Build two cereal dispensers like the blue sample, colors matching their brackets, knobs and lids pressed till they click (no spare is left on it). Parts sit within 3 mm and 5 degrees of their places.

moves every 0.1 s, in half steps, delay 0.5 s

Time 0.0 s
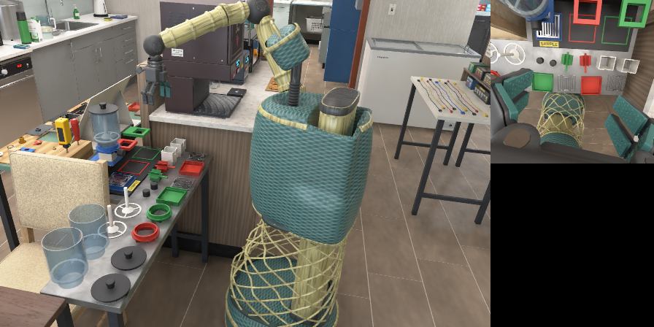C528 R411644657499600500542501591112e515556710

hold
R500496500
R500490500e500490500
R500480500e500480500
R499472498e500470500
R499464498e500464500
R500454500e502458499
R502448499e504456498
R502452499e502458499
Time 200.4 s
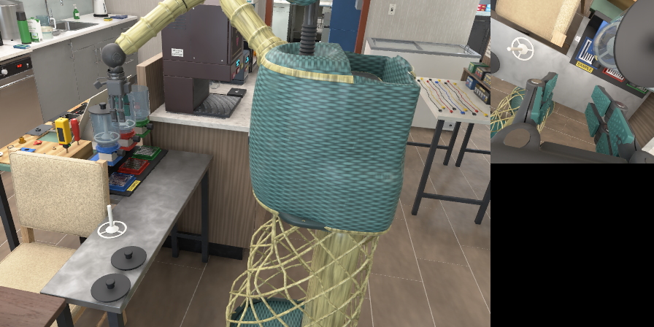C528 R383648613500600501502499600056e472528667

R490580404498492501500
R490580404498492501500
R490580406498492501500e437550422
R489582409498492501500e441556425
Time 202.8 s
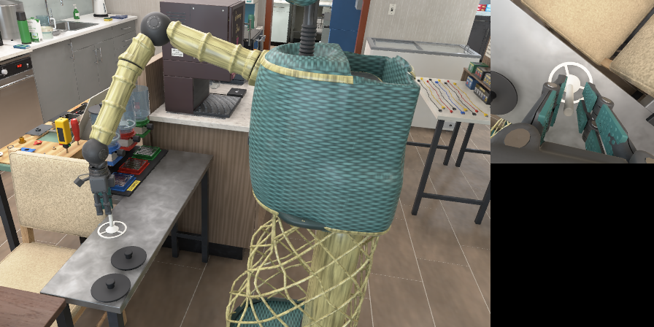C528 R378714554501600500484500599028e424565615

hold
R502500499500500500500
hold
hold
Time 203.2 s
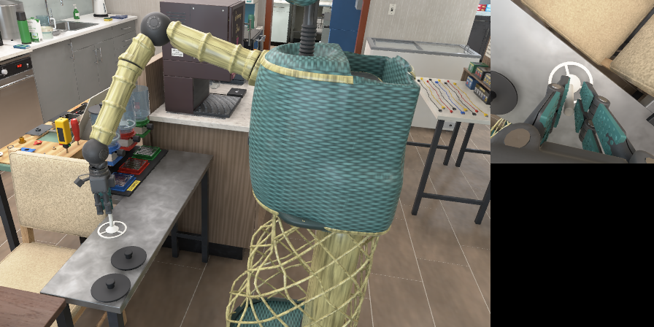C528 R378714554501600500484501599020e424565615

hold
hold
R499474503
R500448509500502500500
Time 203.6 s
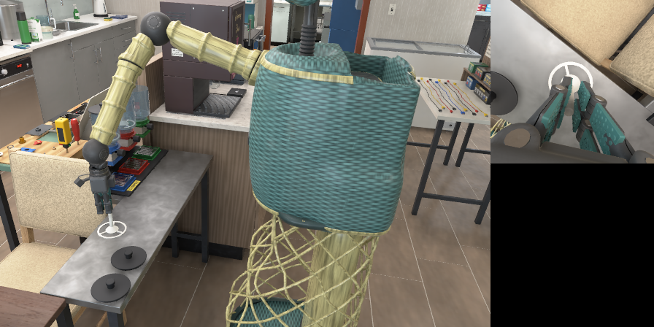C528 R378714553500600500484500599013e424564614

R504424529500504500500e528446542
R512416553500506500500e539440563
R513410572500506500500e549436576
R514412583499506498500
R516414587
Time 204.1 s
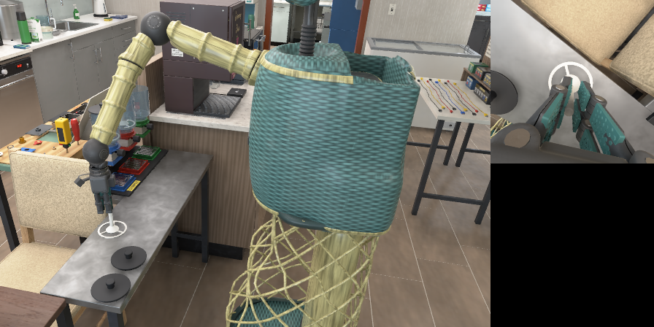C528 R378714553501600500484500599013e425563615

R518416590501506497500e566448583
R517418593502506499500e569452581
R515418594502506499500e572456582
R517416593502506499500e575460578
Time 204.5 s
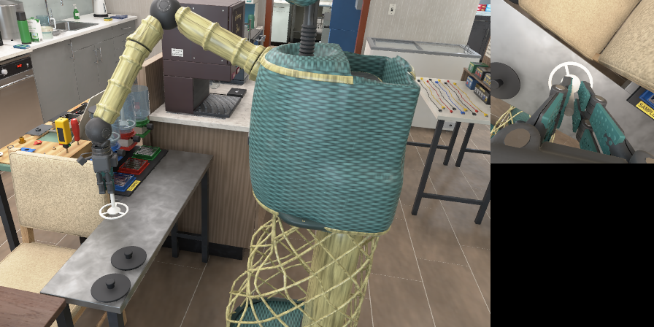C528 R380695564499600500488500599013e433550626

R516416591502506499500e579464574
R516418591502506499500e581470569
R512418593501506497500e582474566
R513418595501506497500e581478564
